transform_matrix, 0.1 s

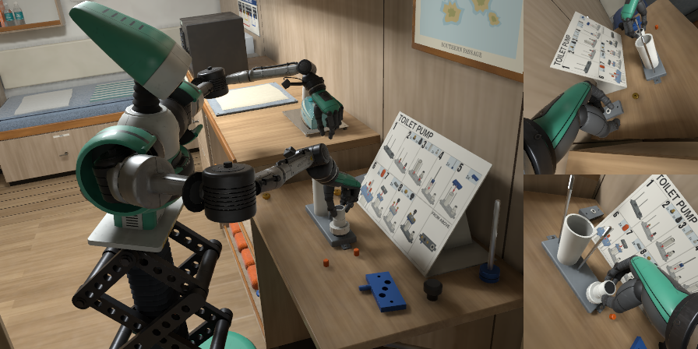R 517 23 895, -1 1 -100, 70 71 0, 24, tips 14 26 124, 24 65 125, 6 64 124, -10 42 57, -22 41 52. L 492 379 974, -1 -1 -100, -64 77 0, 11, tips 15 -28 124, 15 -66 126, 6 -44 74, -10 -40 66, -22 -39 60. Base. Camera 492 -1128 1550, -13 90 -42, 99 10 -10
right matrix: -0.714 0.701 -0.009 0.517 0.700 0.714 0.013 0.023 0.016 0.003 -1.000 0.895; gripper: 0.024; thumb: 0.014 0.026 0.124; index: 0.024 0.065 0.125; middle: 0.006 0.064 0.124; ring: -0.010 0.042 0.057; little: -0.022 0.041 0.052
left matrix: -0.771 -0.637 -0.007 0.492 -0.637 0.771 -0.005 0.379 0.008 0.000 -1.000 0.974; gripper: 0.011; thumb: 0.015 -0.028 0.124; index: 0.015 -0.066 0.126; middle: 0.006 -0.044 0.074; ring: -0.010 -0.040 0.066; little: -0.022 -0.039 0.060
base: 0.000 0.000 0.000

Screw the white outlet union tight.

right matrix: -0.362 0.932 -0.003 0.519 0.932 0.362 0.009 0.023 0.010 0.000 -1.000 0.895; gripper: 0.009; thumb: 0.017 0.043 0.120; index: 0.022 0.057 0.123; middle: 0.006 0.060 0.123; ring: -0.011 0.042 0.057; little: -0.021 0.041 0.051
left matrix: -0.771 -0.637 -0.007 0.493 -0.637 0.771 -0.005 0.379 0.009 0.001 -1.000 0.974; gripper: 0.012; index: 0.016 -0.065 0.126; ring: -0.010 -0.040 0.065; little: -0.021 -0.039 0.060
